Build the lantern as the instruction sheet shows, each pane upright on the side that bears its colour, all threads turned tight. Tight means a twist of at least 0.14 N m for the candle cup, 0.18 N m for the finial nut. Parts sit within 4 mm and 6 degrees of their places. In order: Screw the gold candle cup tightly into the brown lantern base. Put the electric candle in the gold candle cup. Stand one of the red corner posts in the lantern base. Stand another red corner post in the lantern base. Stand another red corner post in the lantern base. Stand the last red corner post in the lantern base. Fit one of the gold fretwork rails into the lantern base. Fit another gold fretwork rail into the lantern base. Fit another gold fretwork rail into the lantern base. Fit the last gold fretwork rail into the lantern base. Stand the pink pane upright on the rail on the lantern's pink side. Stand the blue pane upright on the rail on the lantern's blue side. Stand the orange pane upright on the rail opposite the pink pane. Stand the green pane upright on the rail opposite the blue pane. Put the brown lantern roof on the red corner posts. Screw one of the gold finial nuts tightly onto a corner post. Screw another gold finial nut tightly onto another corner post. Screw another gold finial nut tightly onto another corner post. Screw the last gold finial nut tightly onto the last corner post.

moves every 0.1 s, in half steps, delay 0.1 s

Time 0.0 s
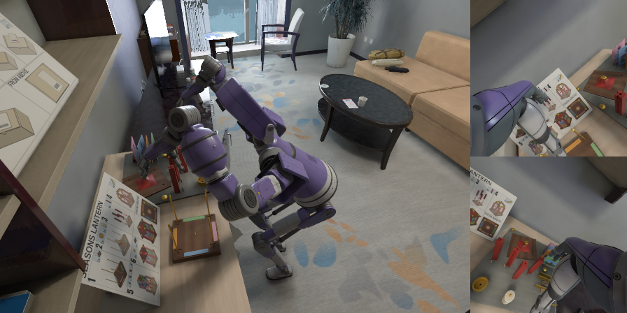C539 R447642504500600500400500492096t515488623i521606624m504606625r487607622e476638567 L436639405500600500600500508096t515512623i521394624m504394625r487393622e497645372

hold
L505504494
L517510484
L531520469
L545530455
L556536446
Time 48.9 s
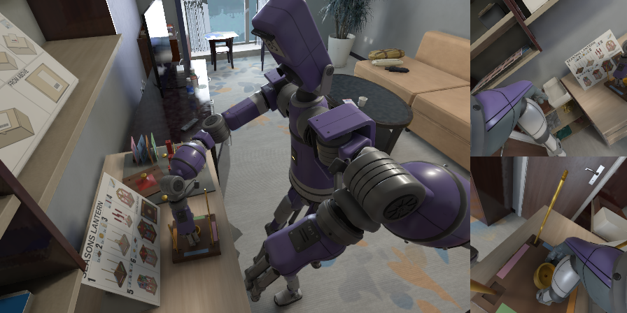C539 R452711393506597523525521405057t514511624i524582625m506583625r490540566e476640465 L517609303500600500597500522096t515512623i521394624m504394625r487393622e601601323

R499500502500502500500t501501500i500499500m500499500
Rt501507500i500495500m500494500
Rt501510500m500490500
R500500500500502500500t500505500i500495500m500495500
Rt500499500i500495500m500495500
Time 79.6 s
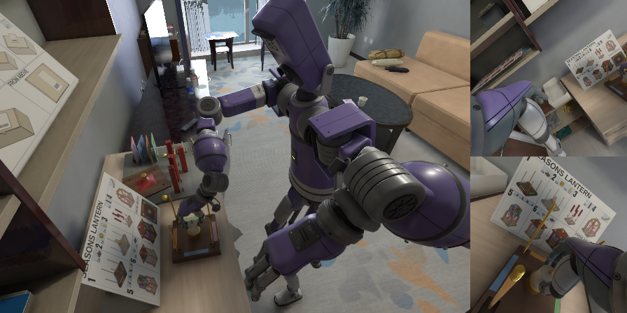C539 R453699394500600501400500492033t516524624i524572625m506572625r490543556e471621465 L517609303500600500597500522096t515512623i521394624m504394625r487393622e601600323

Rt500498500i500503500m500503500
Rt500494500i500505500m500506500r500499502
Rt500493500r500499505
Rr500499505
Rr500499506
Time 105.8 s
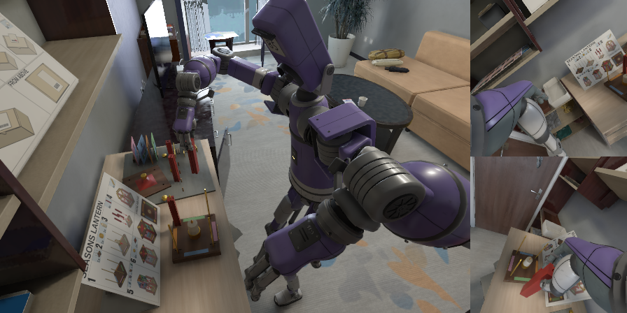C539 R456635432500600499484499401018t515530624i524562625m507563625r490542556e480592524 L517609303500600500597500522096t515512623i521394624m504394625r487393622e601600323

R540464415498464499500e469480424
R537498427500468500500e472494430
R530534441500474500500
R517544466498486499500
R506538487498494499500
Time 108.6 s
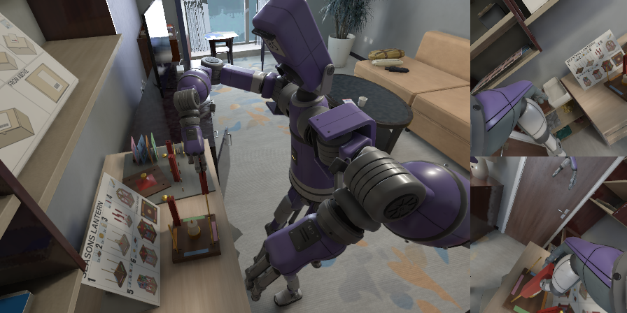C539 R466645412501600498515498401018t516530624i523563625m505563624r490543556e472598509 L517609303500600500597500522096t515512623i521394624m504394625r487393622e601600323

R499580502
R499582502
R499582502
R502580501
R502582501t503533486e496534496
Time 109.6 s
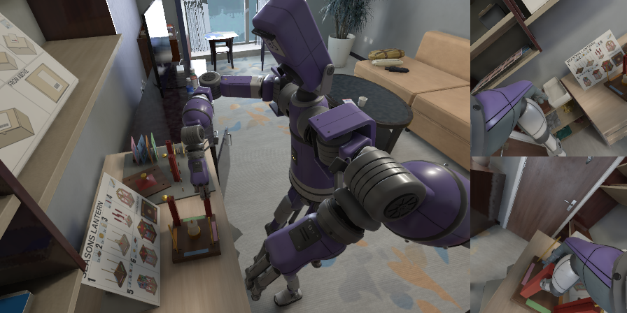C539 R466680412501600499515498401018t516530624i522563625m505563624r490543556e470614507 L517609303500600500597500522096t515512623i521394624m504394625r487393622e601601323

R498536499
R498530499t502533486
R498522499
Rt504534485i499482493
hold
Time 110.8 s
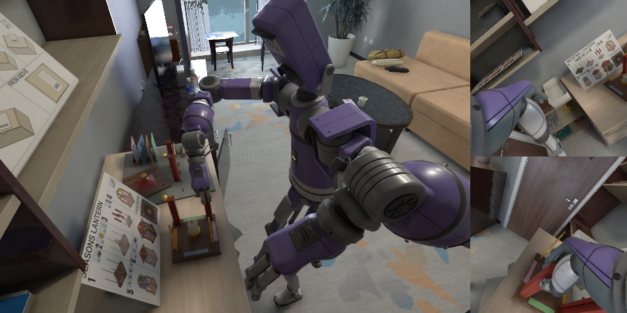C539 R466683412501600498518498402018t517529624i524562625m505562624r490543556e470617507 L517609303500600500597500522096t515512623i521394624m504394625r487393622e601601323

R502502501500492500500
R502502501500494500500
hold
R500502500
hold
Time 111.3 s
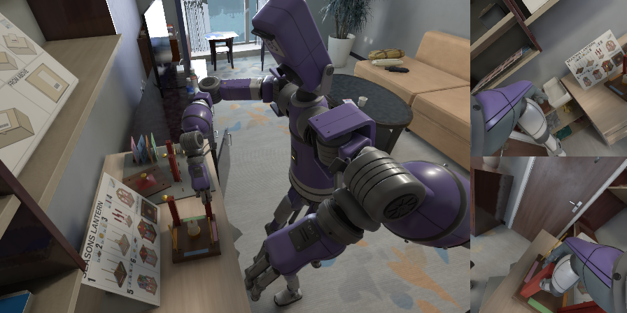C539 R466683412502600499522499402018t516529624i524562625m505562624r490543556e470617506 L517609303500600500597500522096t515512623i521394624m504394625r487393622e601601323

Rt503536484i497482493m500485493
R500508500t503536483i497481493
R500516500t503537483
R499520502
R499524502
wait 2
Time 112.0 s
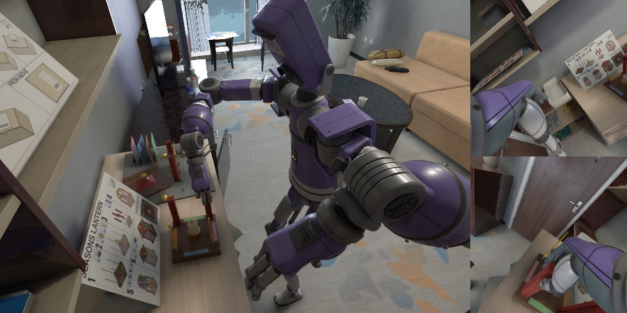C539 R466684412501600498522498402018t516530624i525562625m505562624r490543556e470619506 L518608303500600500597500522096t515512623i521394624m504394625r487393622e601600323

hold
R500514500t501520494i498490497m500492497
R500508500t500501500i500500501m500499500
R499506502t500499500i500501500m500501500
R499502502t500499500i500502500m500502500
Rt500499499i500502499
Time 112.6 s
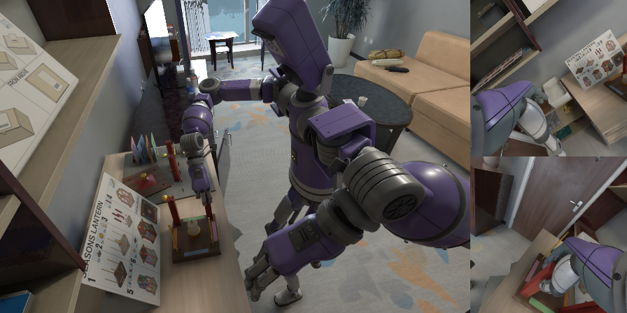C539 R466685412502600499522499402022t516527624i525565626m505564624r490543556e470619506 L517609302500600500597500522096t515512623i521394624m504394625r487393622e601601323

R500496500t500498500i500502500m500502500
Rt500492500i500509500m500509501r500498504
Rt499493500i499508500m501510501r500499505
Rt499495500i499506500m501507501r500499505
Rm501501500r500499506
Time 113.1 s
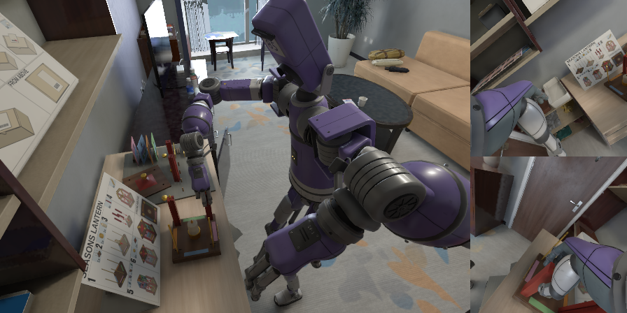C539 R466684412502600499522499402038t515520624i524573625m506574625r490542560e470618506 L517609303500600500597500522096t515512623i521394624m504394625r487393622e601601323

R500498500m501499500
R500484500r500499504e500484500
R500464500
R498436504500502500500
R496414509500504500500
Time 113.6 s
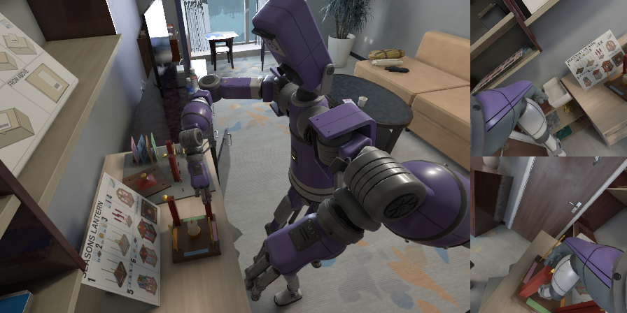C539 R466677413502600499521499402039t515520624i524574626m507573625r490540566e470614507 L517609303500600500597500522096t515512623i521394624m504394625r487393622e601600323

R486402524500512500500e509446531
R475404541500520500500e516444544
R463424560500528500500
R456444574500534500500
R453470580501536498500
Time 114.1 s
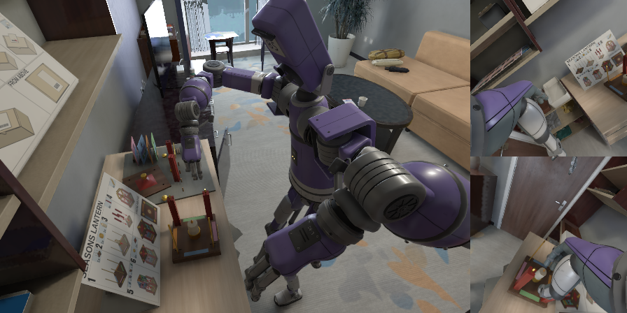C539 R458655425501600498501498400039t515520624i524574626m507573625r490540566e476603520 L517609303500600500597500522096t515512623i521394624m504394625r487393622e601600323

R451484580501538498500
R452496579502538501500e537492556
R452500579502538501500e537492552
R452500579502538501500
R451502580500538500500
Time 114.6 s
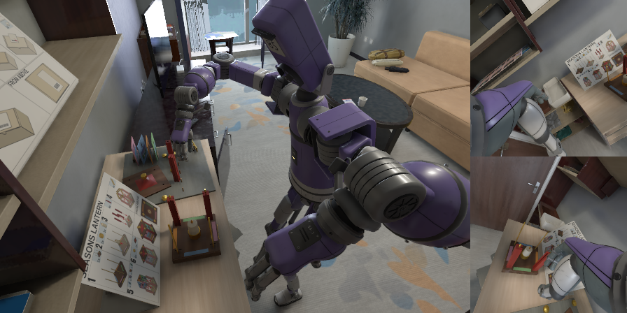C539 R445653446500600499467499406039t515520624i524574626m507573625r490540566e485601536 L517609303500600500597500522096t515512623i521394624m504394625r487393622e601600323

R451500580500538500500
R450502582502538501500
R452500579502538501500
R450500582502540501500e528498525
R451500580500538500500
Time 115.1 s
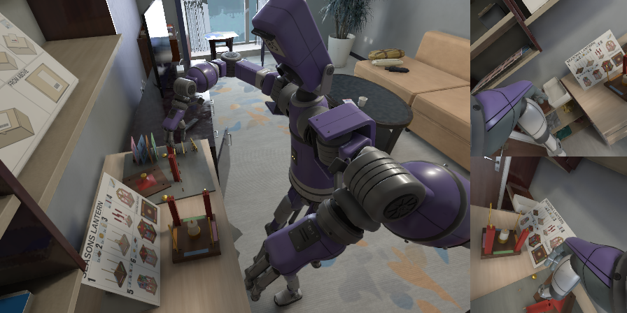C539 R432653467500600499436499423039t515520624i524574626m507573625r490540566e494603545 L517609303500600500597500522096t515512623i521394624m504394625r487393622e601600323

R451500580500538500500
R452502579503538499500
R451502580502540501500
R452506579502538501500
R450516582502538501500
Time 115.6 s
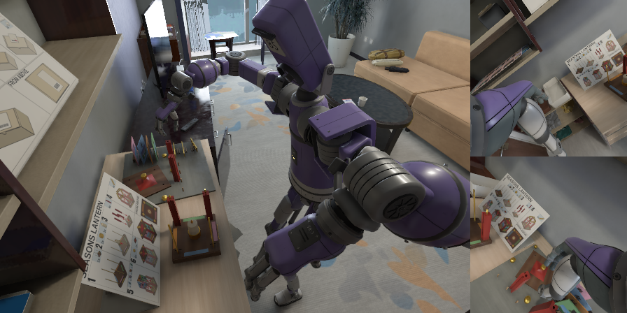C539 R419654488500600499414500450039t515520624i524574626m507573625r490540566e498604548 L517609303500600500597500522096t515512623i521394624m504394625r487393622e601600323

R452534579500538500500e503506504
R457554572500534500500e496506498
R465574556502526501500
R478580536502518501500
R492574516
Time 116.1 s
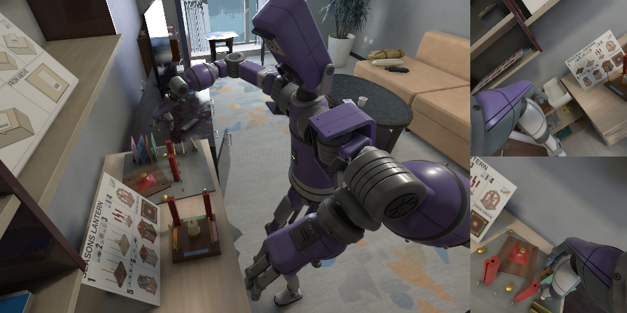C539 R409668505500600500403500474039t515520624i524574626m507573625r490540566e497608548 L517609303500600500597500522096t515512623i521394624m504394625r487393622e601600323

R497550505
R500522500
R500508500
hold
hold
hold
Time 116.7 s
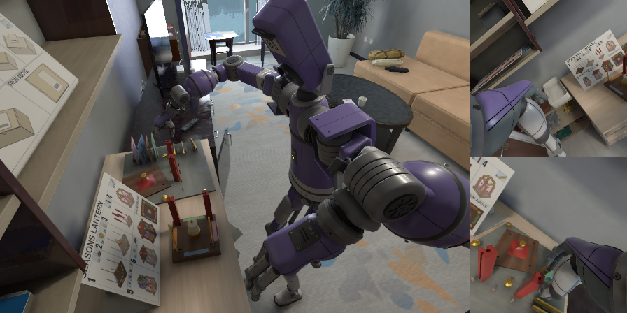C539 R409675506500600500403500475039t515520624i524574626m507573625r490540566e496610547 L517609303500600500597500522096t515512623i521394624m504394625r487393622e601600323

R501508494
R503516490
R502526492
R501534498
R500540500
R500538500
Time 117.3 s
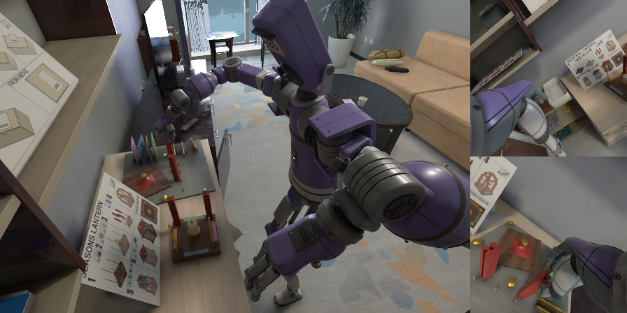C539 R409681504500600500403500475039t515520624i524574626m507573625r490540566e495612546 L517609303500600500597500522096t515512623i521394624m504394625r487393622e601600323

R500530500
R502524501
R500514500
R500506500
hold
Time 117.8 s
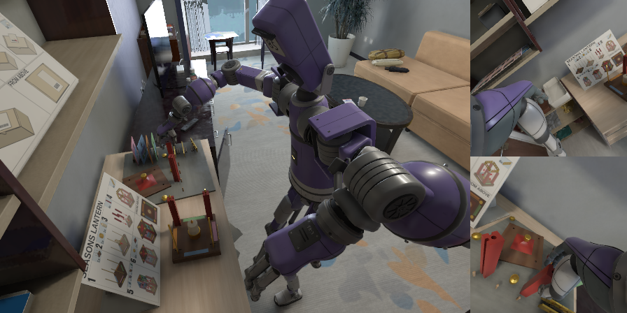C539 R409687504500600500403500475039t515520624i524574626m507573625r490540566e494614545 L517609303500600500597500522096t515512623i521394624m504394625r487393622e601600323

hold
Rt500502500i500497500m500498500
Rt500504500i500494500m500496500
Rt500504500m500496500
Rt500504500i500494500m500496500
Rt500503500i500494500m500496500
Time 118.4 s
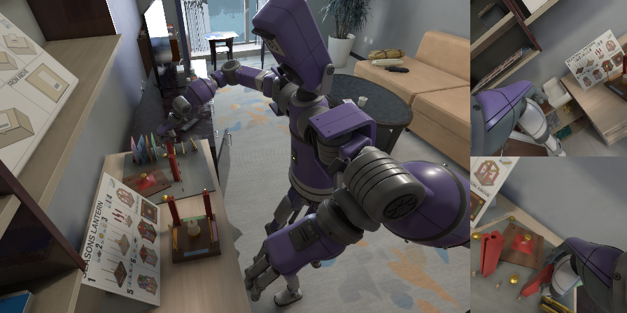C539 R409687504500600500403500475029t515524624i524567626m507569625r490540566e494614545 L517609303500600500597500522096t515512623i521394624m504394625r487393622e601600323

Rt500503500i500494500m500496500
Rt500504500i500494500m500496500
Ri500494499m500495500
Rt500499500i500499499
Rm500495500
